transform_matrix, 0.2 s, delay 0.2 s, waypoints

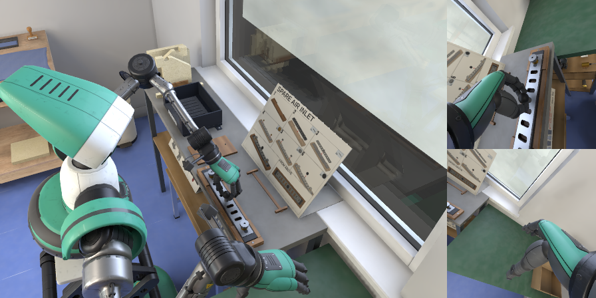R 329 -497 333, 0 0 -100, 100 0 0, 96, tips 15 -12 123, 21 106 124, 4 106 125, -13 107 122, -28 104 102. L 443 -35 62, 0 1 -100, -63 78 1, 19, tips 15 -30 124, 24 -64 126, 7 -64 125, -10 -41 57, -22 -41 52. Base. Camera 123 -771 981, 29 69 -67, 92 -39 0
right matrix: 0.000 1.000 -0.001 0.329 1.000 0.000 0.000 -0.497 0.000 -0.001 -1.000 0.333; gripper: 0.096; thumb: 0.015 -0.012 0.123; index: 0.021 0.106 0.124; middle: 0.004 0.106 0.125; ring: -0.013 0.107 0.122; little: -0.028 0.104 0.102
left matrix: -0.775 -0.632 0.003 0.443 -0.632 0.775 0.012 -0.035 -0.010 0.008 -1.000 0.062; gripper: 0.019; thumb: 0.015 -0.030 0.124; index: 0.024 -0.064 0.126; middle: 0.007 -0.064 0.125; ring: -0.010 -0.041 0.057; little: -0.022 -0.041 0.052
base: 0.000 0.000 0.000

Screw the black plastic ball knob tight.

right matrix: 0.001 1.000 0.000 0.329 1.000 -0.001 0.000 -0.497 0.000 0.000 -1.000 0.333
left matrix: -1.000 -0.018 0.005 0.443 -0.018 1.000 0.007 -0.035 -0.005 0.007 -1.000 0.062; gripper: 0.005; thumb: 0.017 -0.040 0.121; index: 0.022 -0.055 0.123; middle: 0.007 -0.059 0.123; ring: -0.010 -0.042 0.056; little: -0.022 -0.042 0.051
